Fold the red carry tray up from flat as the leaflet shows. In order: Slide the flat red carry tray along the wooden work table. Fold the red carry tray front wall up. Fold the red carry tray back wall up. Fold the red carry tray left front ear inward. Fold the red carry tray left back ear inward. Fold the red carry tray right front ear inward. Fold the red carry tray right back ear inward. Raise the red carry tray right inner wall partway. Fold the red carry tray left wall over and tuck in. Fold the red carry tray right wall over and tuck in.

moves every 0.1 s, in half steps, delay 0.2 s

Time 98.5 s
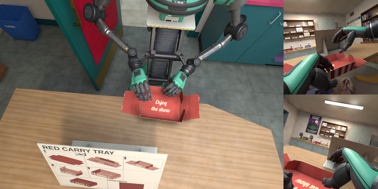C565 R514663327543565437491433426061t515509625i521585626m504585625r488586622l472588609e438640437 L537684342434570472520552583027t516477625i521435626m504434625r488433622l473425610e642652425

R435534552500500500500e476458560 Lt500494500i500506500m500505500r500505500l500504500
R433542545e483462551 Lt500494500i500506500m500505500r500505500l500505500
R432546535500500502500e484464537 Lt500494500i500507500m500505500r500505500l500505500
R429550525e487468521 Lt500494500m500505500r500505500l500505500
R435552514e488476507 Lt500494500i500504499m500506500r500505500l500506500
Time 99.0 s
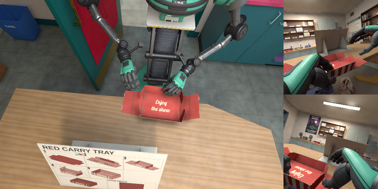C565 R501667340544564437491433426062t515508625i521585626m504585625r488586622l472588609e430628452 L537684343434570472520552583011t515468625i521443626m504441626r488440622l473430610e642652424

R456534507e492484499 Lt500493499r500505500l500506500
R482514501e496494496 Lt501486495i499510496m500502498r500508500l500509500
R498502500 Lt503475488i498518492m500504496l500513500
Lt504466481i498524489m500508495
Lr501507497
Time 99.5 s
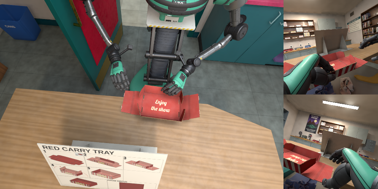C565 R487677345544564437492433426062t515508625i521585626m504585625r488586622l472588609e427623454 L537684342434570472520552583000t515461625i521447626m504448625r488449622l472441610e642652425

Lr502508496
L500500502i497524488
L500500504i498525488m501506497r501506497
hold
hold
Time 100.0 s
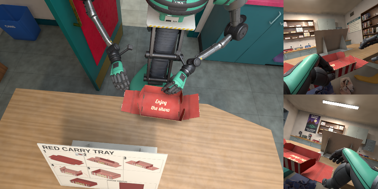C565 R487677345543564437492433426062t515508625i521585626m504585625r488586622l472588609e427623454 L537684343434570472520552583000t516459624i521448626m503450624r488452622l473451610e642652425

hold
R500532494500502500500
R499562486
R500560474
R498536464 Lt503467482m501504498
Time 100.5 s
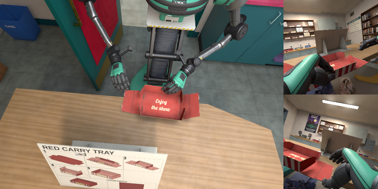C565 R487681344543564437491433426062t515508625i521585626m504585625r488586622l472588609e428625454 L537684343434570472520552583000t516460624i521448626m503450624r487453622l473451610e642652425

R495518456
R495506454
R494480468
R495452488
R502436496
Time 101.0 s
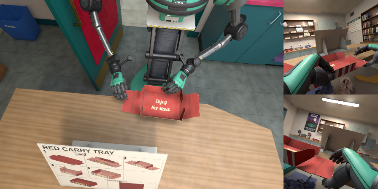C565 R486688334543564436491433426062t515508625i521585626m504585625r488586622l472588609e433635449 L537684343434570472520552583000t516460624i521448626m504450624r487453622l473451610e643652425

R512432493e493486512
R521434491e496492504
R531436488e496494494
R543444489e493492480
R551452491e490490469
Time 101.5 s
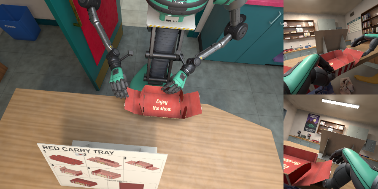C565 R488673332543564436491433426063t515507625i521585626m504585625r488586622l472588609e432632450 L537684343434570472520552583000t516460624i521448626m504450624r487454622l473451610e642652425

R558462492t501501500e496498464
R564470492t501502500e504510464
R568480492500498498500e516524465 Lt502467482i497525487m501503498r502505497
R566488494e522530470
R542496497e517522481
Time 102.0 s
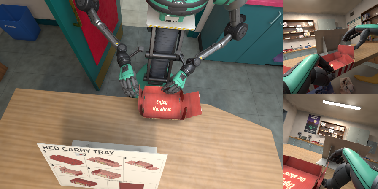C565 R502663330542565436491433426062t514508624i521585626m504585625r488586622l472588609e431631443 L538684343434570472520552583000t516460624i521448626m504450624r487454621l473451610e642652425

R516498499 Lm500502499
R502500500
hold
Rt502500500
R494502500t501503500i500498500m500497501r500497500l500497500
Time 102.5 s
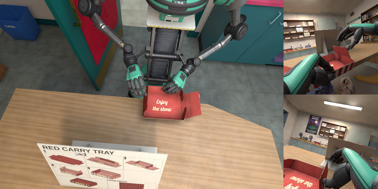C565 R509662329543564437491433426061t514509624i521585626m504585625r488586622l472588609e433635439 L538684343435570472520552583000t516460624i522448626m505450624r488454621l473451610e642652425

R462506508t501508500i500492500m500492500r500492500l500491500
R429512517500502500500t500512500i500489500m500488500r500488500l500488500e477464540
R417524517t500511500i500489500m500488500r500488500l500489500e481468545
R423534511498500502500t500510500i500489500m500490500r500489500l500494500e493486543 L498500498
R426538501493492516500t500503500i500494500m500495500r500494500l500495500e496490528 L497500486
